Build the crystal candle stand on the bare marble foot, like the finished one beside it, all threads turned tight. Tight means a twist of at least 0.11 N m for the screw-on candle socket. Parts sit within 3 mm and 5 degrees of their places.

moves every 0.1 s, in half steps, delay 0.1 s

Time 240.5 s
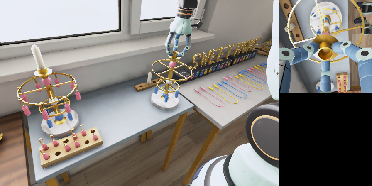C538 R548571414500600500473500404024t500480647i518510646m483510647e566472337

R500500500500606500500
R499500497500610500500
R499500497500610500500
R499500497499612502500
R498500499499612502500
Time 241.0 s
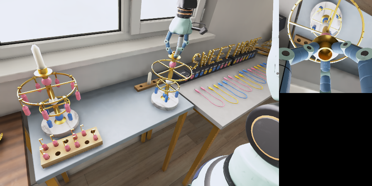C538 R548571414500600500404500472024t500480647i518510646m483510647e566472338

R501500498500610500500
R499500497500610500500
R499500497500610500500
R498500499500610500500
R498500499501610503500
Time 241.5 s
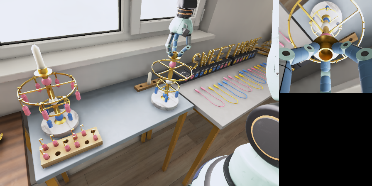C538 R549571414501600500427501568024t500480647i517511646m483510647e566472338

R498500499501612503500
R498500499500610500500i497496498m506496497
R498500499500612500500
R498500499500610500500
R498500499502610501500
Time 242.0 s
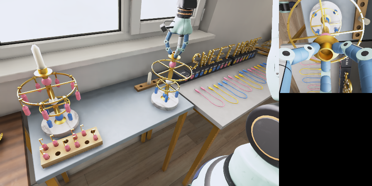C538 R549571414501600499521500598024t500481647i518511646m483511647e566472338

R498500499502612501500
R498500499499612502500
R500500500499610502500
R500500500500610500500
R500500500500608500500i494496498m505494497
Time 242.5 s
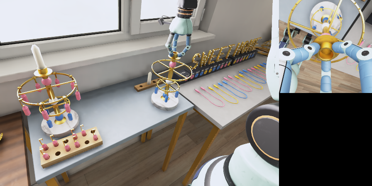C538 R548571414500600499595500531024t500481647i519510646m484511647e566472338

R500500500502610501500
R500500500502610501500
R500500500500612500500
R500500500500612500500
R500500500500600500500
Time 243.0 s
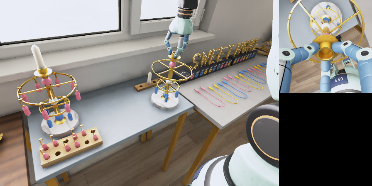C538 R548571414499600500575501434024t500480647i518510647m483510646e566472338

R500500500500580500500
R500500500500552500500
R500500500500522500500
hold
hold
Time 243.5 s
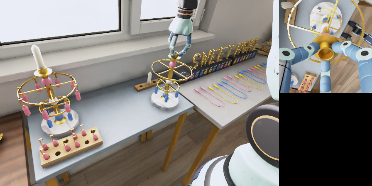C538 R548571414500600500542501409024t500480647i518510646m483510646e566472338

R500500500500498500500t500504499i496498499m504497499
R500500500500492500500t500501500i499499500m501499500
R501500498500474500500t500499500i501500500m499500500
R501500498500452500500t500497500i503501500m497502500
R498500499498422499500t500495499i505502499m496503499
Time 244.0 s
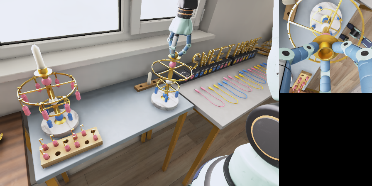C538 R548571414499600500559501419027t500478648i519511647m482510647e567472337

R498500499498400499500t500493499i506503500m495504500
R500500500500392500500t500495499i503502500
R502500501500390500500t500498500
R500500500500390500500
R500500500500390500500t500501500m499500500
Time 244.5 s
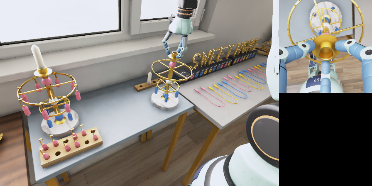C538 R548571414500600500600500505038t500472647i524513647m477514647e566472338

R500500500500390500500
R500500500500388500500
R500500500500390500500
R500500500500390500500
R500500500500390500500
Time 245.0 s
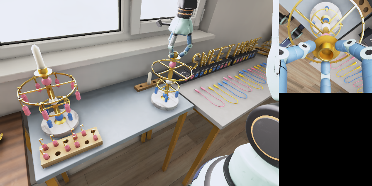C538 R548571414500600500546500589038t500473647i524513647m476514647e566472338

R500500500501390498500
R500500500501388498500
R500500500498390499500
R500500500498390499500
R500500500500390500500
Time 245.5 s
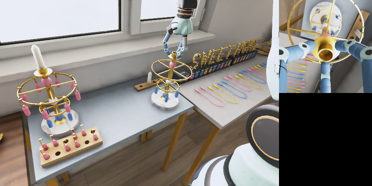C538 R548571414500600500447500585038t500473647i524513647m476514647e566472338

R500500500500388500500
R500500500501390498500
R500500500501390498500
R500500500500390500500
R500500500498390499500
